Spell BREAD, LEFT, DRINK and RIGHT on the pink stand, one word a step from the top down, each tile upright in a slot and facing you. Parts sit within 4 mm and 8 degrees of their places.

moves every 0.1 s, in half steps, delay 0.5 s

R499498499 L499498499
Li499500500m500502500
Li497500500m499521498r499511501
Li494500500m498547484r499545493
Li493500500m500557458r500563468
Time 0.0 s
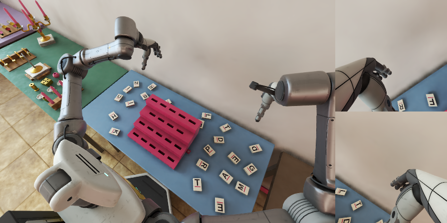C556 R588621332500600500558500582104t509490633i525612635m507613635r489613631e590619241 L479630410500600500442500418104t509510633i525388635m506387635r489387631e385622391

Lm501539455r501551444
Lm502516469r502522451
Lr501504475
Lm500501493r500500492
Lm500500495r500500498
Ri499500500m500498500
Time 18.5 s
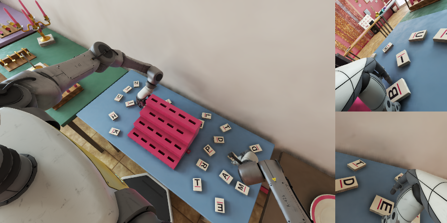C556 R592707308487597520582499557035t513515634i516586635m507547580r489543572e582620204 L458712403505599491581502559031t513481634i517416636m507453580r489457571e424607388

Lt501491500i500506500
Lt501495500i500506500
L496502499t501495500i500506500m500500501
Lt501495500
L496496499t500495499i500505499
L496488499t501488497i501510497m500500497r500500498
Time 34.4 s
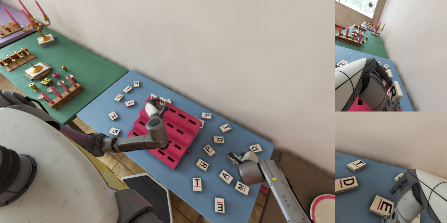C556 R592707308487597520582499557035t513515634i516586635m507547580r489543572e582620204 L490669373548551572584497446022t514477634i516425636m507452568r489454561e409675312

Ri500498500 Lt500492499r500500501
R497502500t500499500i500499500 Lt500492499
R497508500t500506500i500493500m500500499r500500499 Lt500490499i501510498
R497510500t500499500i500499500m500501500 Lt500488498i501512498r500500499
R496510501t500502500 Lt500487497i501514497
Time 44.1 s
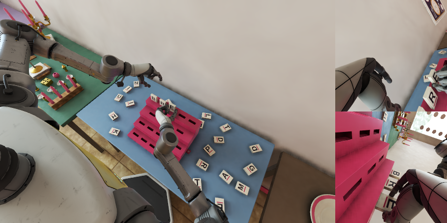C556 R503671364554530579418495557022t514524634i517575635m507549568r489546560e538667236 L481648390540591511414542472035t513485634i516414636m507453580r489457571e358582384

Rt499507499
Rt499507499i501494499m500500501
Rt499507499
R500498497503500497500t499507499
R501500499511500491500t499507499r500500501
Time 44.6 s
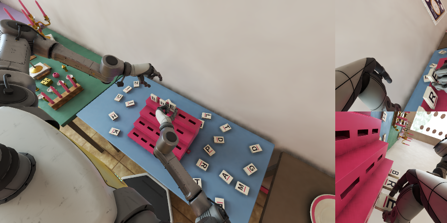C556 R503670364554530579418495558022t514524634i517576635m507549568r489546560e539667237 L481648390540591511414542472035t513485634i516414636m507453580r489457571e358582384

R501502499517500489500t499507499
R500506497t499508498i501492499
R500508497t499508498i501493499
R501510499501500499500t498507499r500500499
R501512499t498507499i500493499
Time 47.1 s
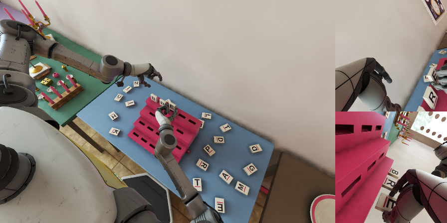C556 R503669364556523580419496558022t514524634i517576635m507549569r489546561e534669234 L481648390540591511414542472035t513485634i516414636m507453580r489457571e358582384

R500506497t499507498
Rt499509498i501493499
Rt499511498i501491498r500500499
Rt499513498i501489498m500500499
R500500497t499515497i502486497
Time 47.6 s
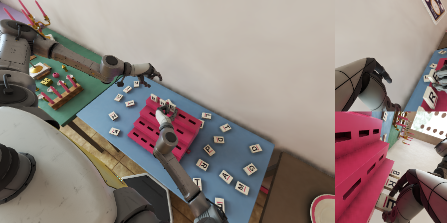C556 R503671364554531578419495558022t514524634i517576635m507549569r489546561e538668236 L481648390540591511414542472035t513485634i516414636m507453580r489457571e358582384

R500496497t499517496i502485496
R500492497t499517496
R500488497t499516497i502486497
R500488497t498510498i501491498
Rt498507499i501495499
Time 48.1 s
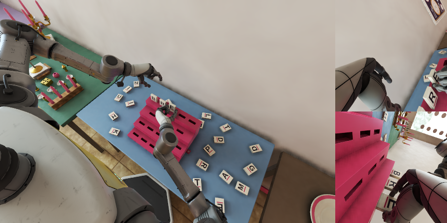C556 R503671364554530578419495558022t514524634i516576635m507549568r489546560e538668236 L481648390540591511414542472035t513485634i516414636m507453580r489457571e358582384

Rt498507499
Rt498507499i501494499m500500501
Rt498507499
R501498499501500499500t498507499
R504498501508500494500t498507498r500500501
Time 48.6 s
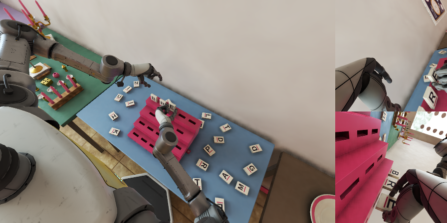C556 R503670364554531578419495558022t514525634i517576635m507549568r489546560e538667236 L481648390540591511414542472035t513485634i516414636m507453580r489457571e358582384

R503500503513500493500t498507498
R501504499t498507498
R500506497t498507499
R500510497t498507499
R501512499t498507499
Rt498507499
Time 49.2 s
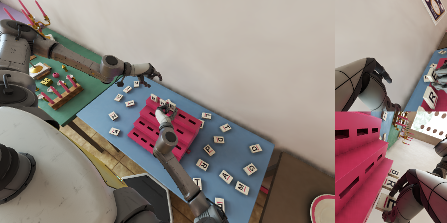C556 R504669364555528579419496558022t514524634i517576635m507549569r489546561e537668236 L481648390540591511414542472035t513485634i516414636m507453580r489457571e358582384

Rt499507499i501493499
Rt499509498i501491498r500500499
Rt499511498i501489498m500500499
Rt499514497i501487497
R501494499t500516497i502485497
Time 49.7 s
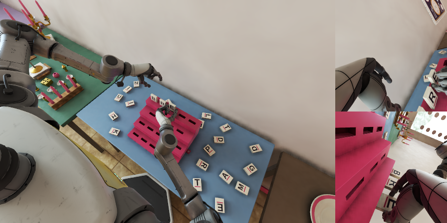C556 R504672364555524580419495558022t514524634i517576635m507549569r489546561e534670233 L481648390540591511414542472035t513485634i516414636m507453580r489457571e358582384

R501490499t500517496i502484496
R500488497t499513497i501488497
R500488497t498507499i500493499
Rt499506499i501494499
Rt499507499i501494499
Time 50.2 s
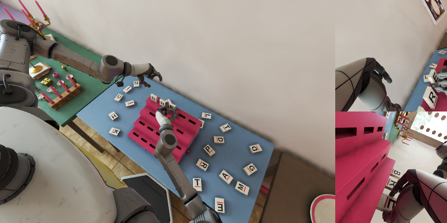C556 R504672364555524580419495558021t514525634i517576635m507549568r489546560e534670234 L481648390540591511414542472035t513485634i516414636m507453580r489457571e358582384

Rt499507499m500500501
Rt499507499
R499496496499500501500t499507499r500500501
R499494493489498509500t499507499
R497496489483498511500t499507499
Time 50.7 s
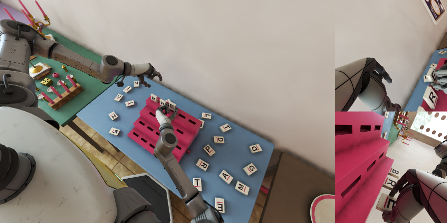C556 R504670364555524580419495558022t514524634i517576635m507549568r489546560e535669234 L481648390540591511414542472035t513485634i516414636m507453580r489457571e358582384

R497502492487500507500t499509498i501492498
R499506496t499507498i501494499
R499508499t499507498i500494499
R500510497t499507499
Rt499507499
Rt499507499i501493499
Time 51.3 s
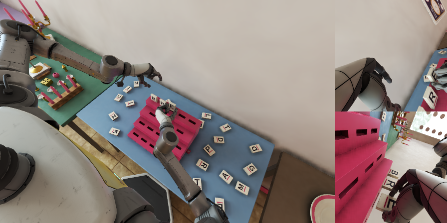C556 R503670363553533578418495558022t514524634i517576635m507549569r489546561e540667237 L481648390540591511414542472035t513485634i516414636m507453580r489457571e358582384

Rt499509498i501491498r500500499
Rt499511498i502489498m500500499
Rt499514497i502487497
R500496497t499516497i502485497
R500492497t500517496i502484496
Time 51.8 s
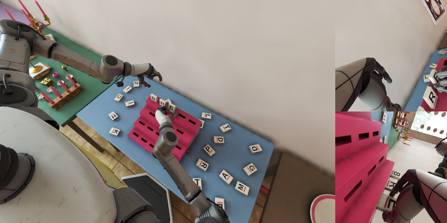C556 R503672363553534577419496558022t514524634i516576635m507549569r489546561e539667237 L481648390540591511414542472035t513485634i516414636m507453580r489457571e358582384

R501490499t499516496i502485496
R500490497t499510498i501490498
R500492497t499506499i501494499
Rt499507499
Rt499507499m500500501
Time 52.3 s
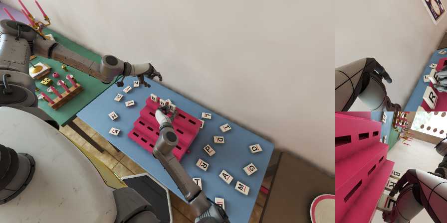C556 R503671363553534577419496558021t514525634i517576635m507549568r489546560e539667237 L481648390540591511414542472035t513485634i516414636m507453580r489457571e358582384

Rt498507499
R501496496t498507499r500500501
R501492496t498507498
R501484499t499508498
R504474501497500503500t499507498
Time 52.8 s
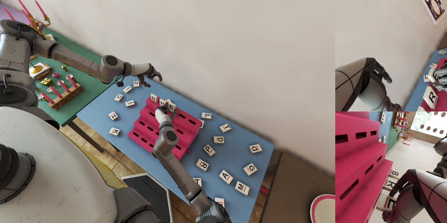C556 R503670363553534577419496558022t514524634i517576635m507549568r489546560e540667238 L481648390540591511414542472035t513485634i516414636m507453580r489457571e358582384

R514468508493504510500t499507499
R535468524485514521500t499507499
R554476536476520533500t499507499
R560492542472522540500t499509499i500493499
R558508541472522543500t499511498i500491498r500500499
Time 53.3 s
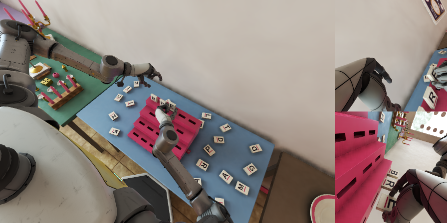C556 R503668363553534577419496558022t514524634i517576635m507549569r489546561e541666238 L481648390540591511414542472035t513485634i516414636m507453580r489457571e358582384

R555522535472522543500t499512498i501489498m500500499
R553530532472522543500t500513497i502486497
R551536531472520543500t499515496i502485496
R547542529472518543500t500516496i502484496
R544550527473518544500t500516496
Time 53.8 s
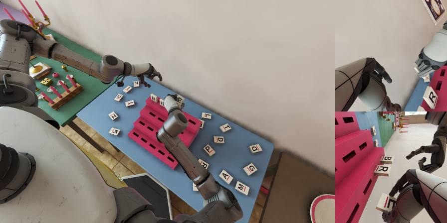C556 R514665371551561561430488570022t514525634i517576635m507549569r489546561e547660250 L481648390540591511414542472035t513485634i516414636m507453580r489457571e358582384

R540554525473516544500t500517496
R537558520473516544500t500517496
R534560517473514544500t500516496
R530566513472514545500t500516496
R527570507472514545500t500516496
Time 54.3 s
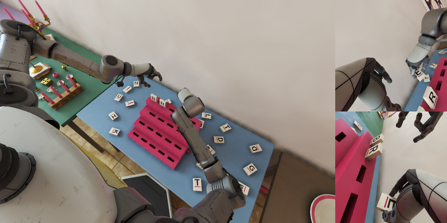C556 R528677380527591531452485586021t514525634i517575635m507549568r489546560e550654262 L481648390540591511414542472035t513485634i516414636m507453580r489457571e358582384

R524580504472512543500t500516496
R517582500476510538500t500516496
R511564497485506524500t500516496
R504542496493504513500t500516496
R501524496t500516496
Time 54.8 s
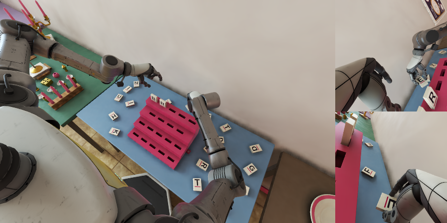C556 R535695384489599504469493595021t514525634i517575635m507549568r489546560e551649271 L481648390540591511414542472035t513485634i516414636m507453580r489457571e358582384

R500514494500500500500t500516497i502486497
R501506496t499510498i501491498
Rt499506499i500494499
Rt499506499
Rt499507499m500500501
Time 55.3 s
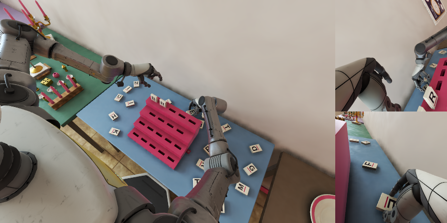C556 R536711384468594492474499597021t514525634i517575635m507549568r489546560e547647279 L481648390540591511414542472035t513485634i516414636m507453580r489457571e358582384

Rt499505499i500496499
R500498497t500501500i500499500m500500499
R500500497t500499500i501500500m500500499
Ri501500500
Rt500499500i500501500
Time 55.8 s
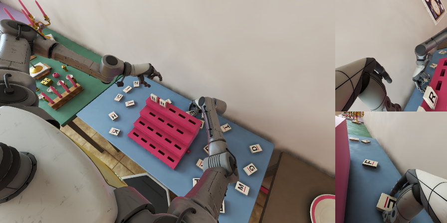C556 R537712384469595492474500597022t514524634i517576635m507549568r489546560e547646279 L481648390540591511414542472035t513485634i516414636m507453580r489457571e358582384

R500494497t500499500i500501500
R500488497t499496500i500504500
R500476497t499493500i500507500m500499505r500499504
R503472497t499493500i500507500m500498508r500497507
R510478501499500504500i499504500m500498508r500497507
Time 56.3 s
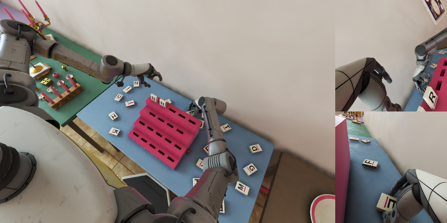C556 R537712384469595492474500597024t514523634i517578635m507549567r489546560e547646279 L481648390540591511414542472035t513485634i516414636m507453580r489457571e358582384

R513486504497498509500m500500506r500499506
R509492503497498509500m500500505
R504498501r500500503
R501498499500500503500m500500502
hold
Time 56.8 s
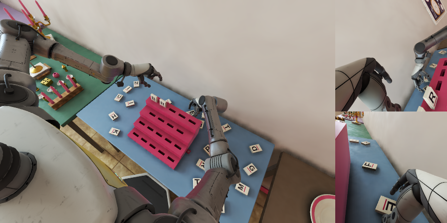C556 R537708384469595492474500597034t513516634i517585635m507547574r489544566e548646278 L481648390540591511414542472035t513485634i516414636m507453580r489457571e358582384

hold
hold
R503516497t500501500i500497500
R504530499t501505500i500494500
R501526499t501508500i500491500
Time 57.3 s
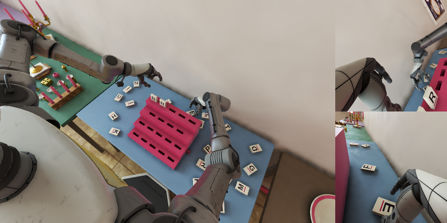C556 R538707385464593490473500596035t513515634i516586635m507547580r489543571e548643282 L481648390540591511414542472035t513485634i516414636m507453580r489457571e358582384

R499514499t501510500i500495500
Rt501509500i500494500
R500502494t500499500i500497500
Rt500505499i501491499m500500499r500501499
Rt501511497i502485496m500500496r500500497
R499496496t501516496i502483495
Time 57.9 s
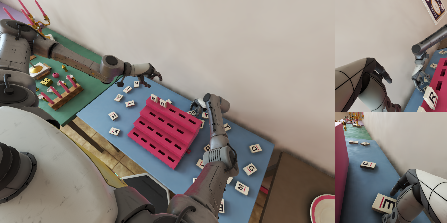C556 R539712385464593490473500596026t514521634i516579636m507547580r489543571e546643284 L481648390540591511414542472035t513485634i516414636m507453580r489457571e358582384

R500488494t501517496i502485496m500500496r500500497
R499476496503500497500t501516497i501487497m500500497r500500497
R497464494504496493500t501510499i501492499m500500497r500500497
R487442490510488479500t500508499i500493499m500500497r500501497
R479420487517480466500t500508499m500500497r500501497
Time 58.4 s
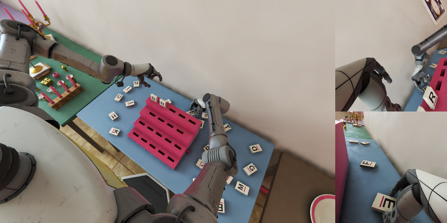C556 R539712385464593490473500596021t514523634i517574635m507547577r489543569e546643284 L481648390540591511414542472035t513485634i516414636m507453580r489457571e358582384

R466406486524476459500t500508499i501491498m500500497r500501497
R459404488528474457500t501510498i502489497m500501497r500501497
R453406488532476459500t501512498i502488497
R449408489534478460500t501514497i502487497m500501498r500501498
R443414486535480462500t501516497i502485497r500502499
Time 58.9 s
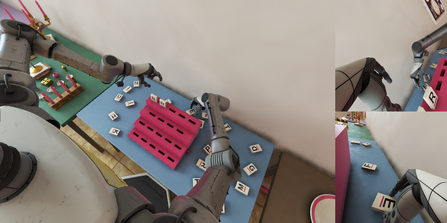C556 R538705385471595492470499595021t514523634i516575636m507547573r489544565e550644279 L481648390540591511414542472035t513485634i516414636m507453580r489457571e358582384

R442424482538480462500t501518496i502484496m500501499
R440440475539480463500t501517496
R440454469541482462500t501517496
R443468464541484462500t501517496
R445482456539484460500t501517496
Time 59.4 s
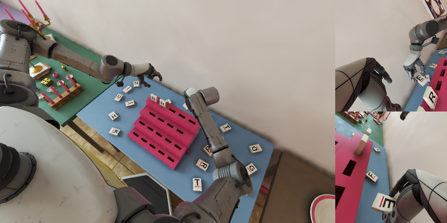C556 R529681383508598516449491585022t514523634i516574635m507548569r489545561e555646269 L481648390540591511414542472035t513485634i516414636m507453580r489457571e358582384

R449494449537486457500t501517496
R453502445535488456500t501517496
R460508446532490459500t501517496
R466514452525492463500t501517496
R479518468517494474500t501517496
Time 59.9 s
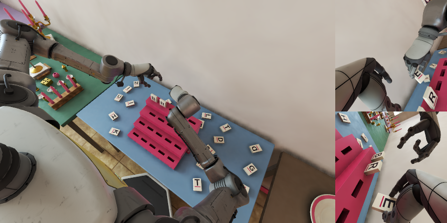C556 R515665378534579551431484571022t514524634i516574635m507549568r489547560e551654260 L481648390540591511414542472035t513485634i516414636m507453580r489457571e358582384

R491520483510496484500t501517496
R499514493t501511498i502488497
R500506497t500507499i501493499
Rt500507499
Rt500508499m500500501r500499500
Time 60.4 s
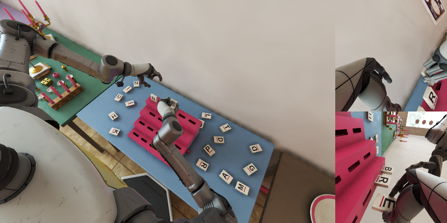C556 R504664365551542575420493559022t514524634i516574635m507549568r489547560e540666241 L481648390540591511414542472035t513485634i516414636m507453580r489457571e358582384

Rt501508499i501492498
R500498497497500503500
R501500499494500509500
R501504499
R501506499
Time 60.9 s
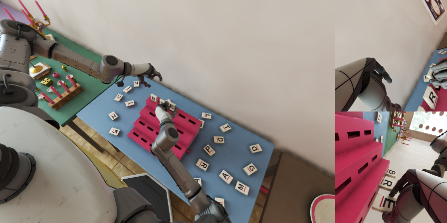C556 R503667364552538577419495558023t514523634i516575636m507549568r489547560e539667239 L481648390540591511414542472035t513485634i516414636m507453580r489457571e358582384

R500508497
R500510497
R501514496
R501518496
Rt501510498i501491498
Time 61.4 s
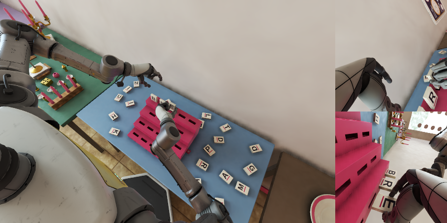C556 R503667364550541576419493558023t514523634i516575635m507549569r489546560e540666240 L481648390540591511414542472035t513485634i516414636m507453580r489457571e358582384

Rt501508499i501493499
R499498499t501508499
Rt501508499
R500500497t500506499i500494499
R500504497t500502500i500498500
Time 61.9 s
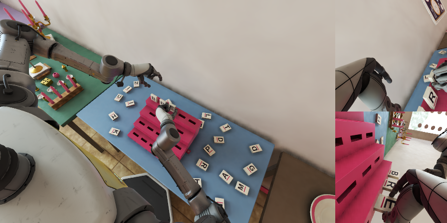C556 R503671364551541576419493558023t514523634i516575635m507549569r489546560e538667238 L481648390540591511414542472035t513485634i516414636m507453580r489457571e358582384

R500508497t500499500i500501500
R500506497
Rt500499500i500501500
R500498494t500499500i500501500
R496496490t499497500i500503500
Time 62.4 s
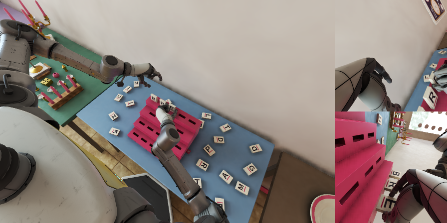C556 R503671364551541576419493558023t514523634i516575636m507549569r489546560e538668238 L481648390540591511414542472035t513485634i516414636m507453580r489457571e358582384

R490494482t499494500i500507500m500499503r500499503
R486492472500498500500t499493500i500509500m500499506r500498506
R490492459503490503500t499496500m500500506r500497507
R501492448509482506500t500499500m500500506r500499506
R518496436514472506500m500499505r500500505
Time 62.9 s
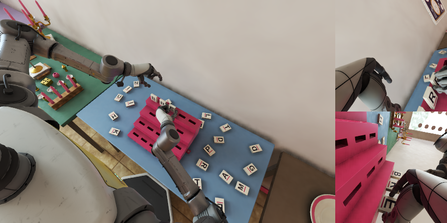C556 R503673364550541576419493558026t514521634i516577636m507549569r489546560e537668237 L481648390540591511414542472035t513485634i516414636m507453580r489457571e358582384

R531498429517464506500m500499504
R538504428516458504500
R542506426514456500500m500500501
R550508423510454496500
R558508416507452490500m500500501
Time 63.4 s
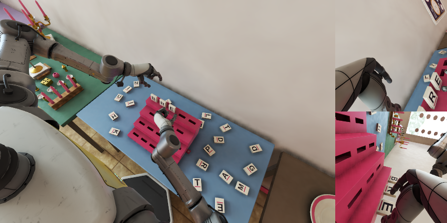C556 R500671356545541580415490552037t513515634i516586636m507548576r489543568e540667229 L481648390540591511414542472035t513485634i516414636m507453580r489457571e358582384

R569510411501450482500
R580510405494450475500
R587508406484454470500
R589508410476460465500
R584506420467466462500
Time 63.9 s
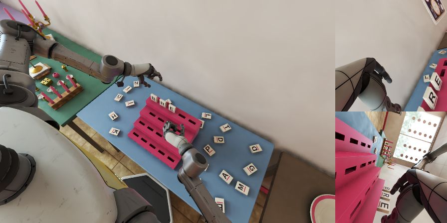C556 R509672338512530595403485517036t513515634i516587636m507547580r489544571e560651207 L481648390540591511414542472035t513485634i516414636m507453580r489457571e358582384

R583506430462472462500
R580506442456478462500
R575508450452484464500
R570510460450488465500
R566514464447488468500
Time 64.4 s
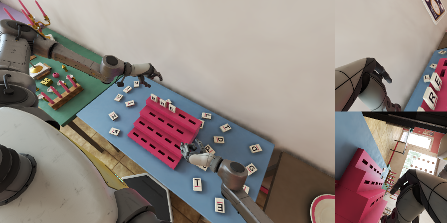C556 R527675314480540590403506476036t513515634i516587636m507547580r489544571e583615201 L482648390540591511414542472035t513485634i516414636m507453580r489457571e358582384

R563518470445490471500
R561522478445492471500
R556528483443494472500
R552534487442494473500
R548546488442496476500
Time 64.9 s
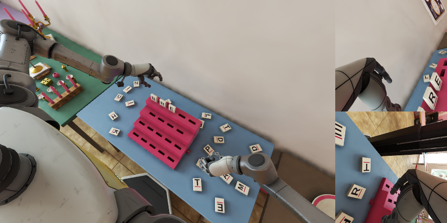C556 R549679297486578561416523451036t513515634i516587636m507547580r489544571e593584215 L482648390540591511414542472035t513485634i516414636m507453580r489457571e358582384

R542560491443496478500
R534572494450496482500
R525578497462498487500
R513564499477498492500
R504542499491498494500
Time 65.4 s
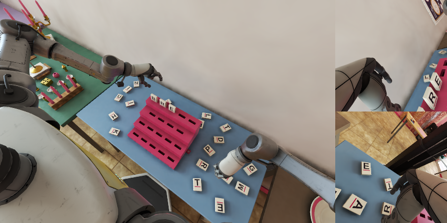C556 R565688289504599516424513437036t513515634i516587636m507547580r489544571e594584239 L482648390540591511414542472035t513485634i516414636m507453580r489457571e358582384

R500518500
R499506499500500497500
R500500500
hold
R500500500i500498500
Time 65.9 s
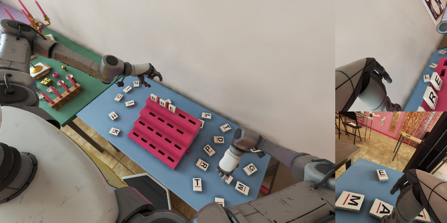C556 R572705286515597482426499433036t513515634i516587636m507547580r489544571e589598258 L482648390540591511414541472035t513485634i516414636m507453580r489457571e358582384

R499514501t501504500i500494500
R499526501t501507500i500491500
R499526499t502510500i500490500
R499516499t502510500
R499506499t500500499i500496499
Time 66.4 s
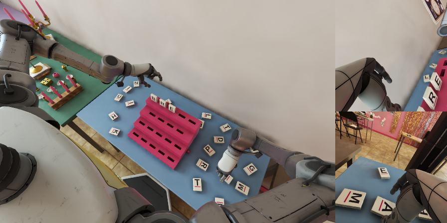C556 R572707286516597482426499433036t513515634i516587636m507547580r489544571e588599259 L481648390540591511414542472035t513485634i516414636m507453580r489457571e358582384

Rt500504499i501490498m500500498r500500499
Rt501511497i502484496m500500496r500500497
Rt501516497i502483496
R500494500t501516497m500500497r500500497
R499486499501500501500t501517497i502483496m500500497r500500497
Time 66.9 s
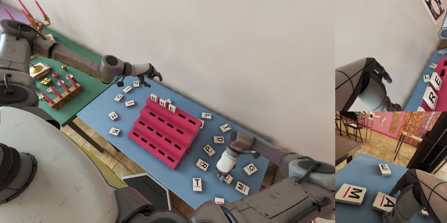C556 R572712287516597482426500433022t514524634i516577636m507547580r489544571e587602260 L482648390540591511414542472035t513485634i516414636m507453580r489457571e358582384

R494474503504502501500t501515497i502486496m500500497r500500497
R489462509511504503500t501509498i501491498m500500497r500501497
R475438523530510507500t500508499i500493499m500500497r500501497
R461420537545518511500t501510498i501491498m500500497r500501497
R452412546552522515500t501512498i501489497m500500497r500501497
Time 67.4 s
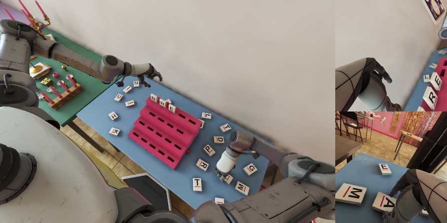C556 R572712287516597482426500433021t514523634i517574635m507547576r489544567e587602259 L482648390540591511414542472035t513485634i516414636m507453580r489457571e358582384

R449418548554522517500t501513498i502486497m500501497
R448424550554524517500t501515497i502485496r500501498
R448428553554526517500t501517497i502484496r500501499
R448432553555526518500t501518496i502483495m500501499
R445438553554526519500t501518496
